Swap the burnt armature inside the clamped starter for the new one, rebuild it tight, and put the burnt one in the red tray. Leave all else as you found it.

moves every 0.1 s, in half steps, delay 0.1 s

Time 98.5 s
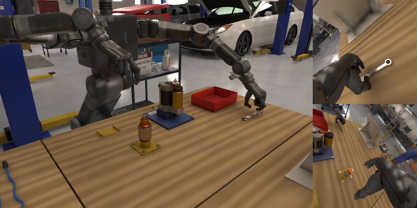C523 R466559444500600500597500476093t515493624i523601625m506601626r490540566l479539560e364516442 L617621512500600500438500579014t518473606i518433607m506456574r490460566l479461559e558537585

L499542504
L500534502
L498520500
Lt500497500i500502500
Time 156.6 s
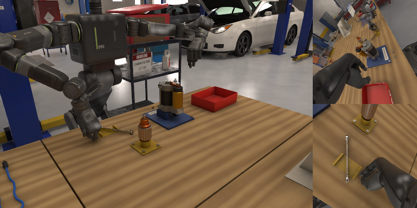C523 R428624465479585547561549438005t514536623i525554627m505558626r490541559l478541553e353533462 L543571545500600500554500584010t515471624i515435625m507457574r490460566l478461560e539538636

Ri499507498
Rm501504501r500500502l500500502
R500500498i499502499 L496498497
R505500493t501501500i499500499m502504500l500499501 L489498480500506500500
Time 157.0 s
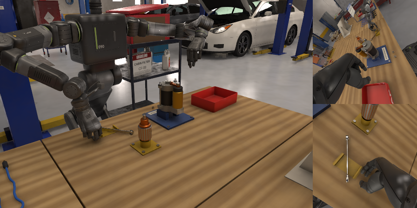C523 R428624465479586547561549438019t514529624i525564626m506562625r490541565l479540559e353533462 L543571545500600500554500584010t515471624i515435625m507457574r490460566l478461560e539538636

R512496488t501501501 L480496458500514500500
R510482489m501504501 L472496437500522500500
R505466493 L464496419500528500500
R502454498498498498500m499499501 L456496404500534500500
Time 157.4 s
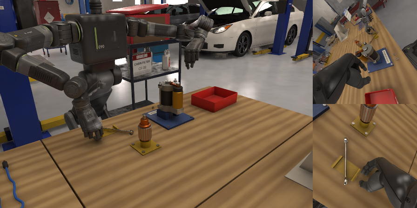C523 R430621463479586547561549438020t515530625i524564625m507566625r490540566l479539560e355533462 L538570535500600500563500578010t515471624i515435625m507457574r490460566l478461560e541539627

R504446503494494497500t500496500i500504501m499502500 L452494395500536500500e496492374
R511434508491488494500t500491500i500509501m499507500 L448494395500538500500
R520422511485482492500t500486499i500514500m500513499e487478504 L451494397500536500500
R526406514480474489500t500483500i500517500m500516500e489474504 L458494410498532500500
